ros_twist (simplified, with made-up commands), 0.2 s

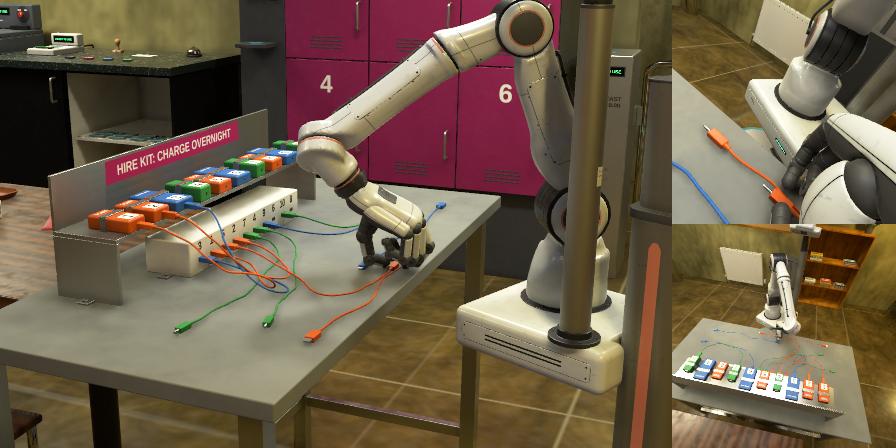R 301 223 821, 11 -14 -98, -78 -62 0, 8, tips 24 46 155, 25 87 157, 9 62 106, -14 57 94, -30 55 84. Base. Camera -864 1466 1401, 70 -66 -28, -68 -73 0

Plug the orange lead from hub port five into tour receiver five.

twist: {linear: {x: 0.004, y: 0.003, z: -0.006}, angular: {x: 0.00, y: 0.00, z: 0.00}}
gripper: {position: 0.007}
thumb: {thumb_x: 0.000, thumb_y: 0.000, thumb_z: 0.000}
index: {index_x: 0.000, index_y: 0.000, index_z: 0.000}
middle: {middle_x: 0.000, middle_y: 0.000, middle_z: 0.000}
ring: {ring_x: 0.000, ring_y: 0.000, ring_z: 0.000}
little: {little_x: 0.000, little_y: 0.000, little_z: 0.000}
cmd_vel: {linear: {x: 0.000, y: 0.000}, angular: {z: 0.00}}
